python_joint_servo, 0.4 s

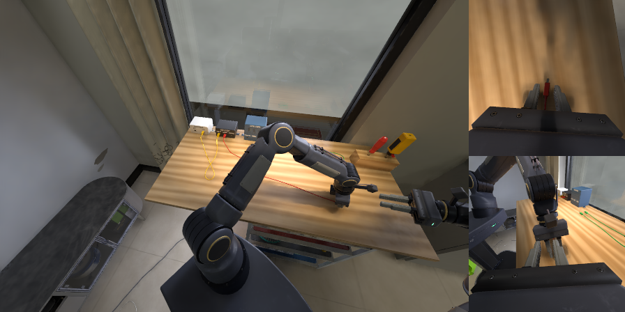R joints 12 71 3 30 40 108 67, 607 -131 164, -32 88 -34, 94 34 -1, 24. L joints -3 66 30 75 -55 42 -17, 603 -43 27, 25 -27 -93, -92 -38 -14, 29. Torso joints 469. Base. Camera 29 57 702, 46 49 -74, 73 -69 0
right.servo_j([0.203, 1.247, 0.057, 0.526, 0.690, 1.878, 1.172])
right.gripper.move(0.024)
left.servo_j([-0.046, 1.150, 0.516, 1.301, -0.968, 0.731, -0.291])
left.gripper.move(0.029)
torso.move(0.469)
base.move(0.000, 0.000, 0.000)

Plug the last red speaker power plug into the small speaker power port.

left.servo_j([-0.045, 1.164, 0.506, 1.299, -0.974, 0.714, -0.287])
